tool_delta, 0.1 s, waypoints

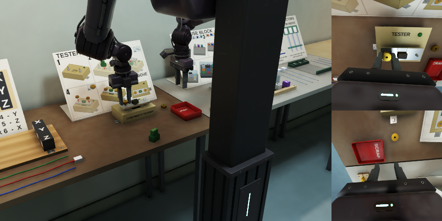R 64 485 1262, 0 100 0, -54 0 84, 42. L -176 517 1149, 0 100 0, 87 0 49, 24. Base. Camera 602, -1 44 90, 100 1 0

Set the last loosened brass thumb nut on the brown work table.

R500500500500500500500 L500500498500500421491 B500500500
